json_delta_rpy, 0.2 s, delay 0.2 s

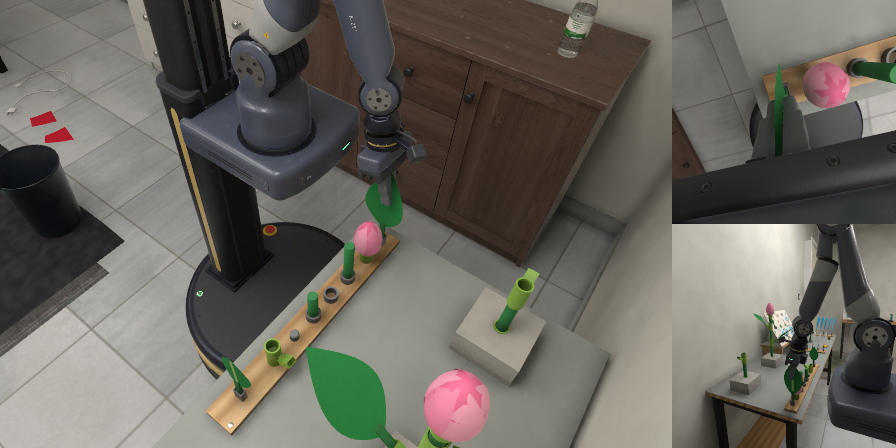R 335 10 156, 21 -5 -98, 0 -100 5, 3. Base. Camera 641 -575 850, -38 52 -77, 79 61 2

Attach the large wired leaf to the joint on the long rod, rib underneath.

{"arm": {"position": {"x": 15.9, "y": 4.5, "z": 23.9}, "rotation": {"roll": -2.8, "pitch": -0.1, "yaw": 0.0}, "grip": 0.00}}
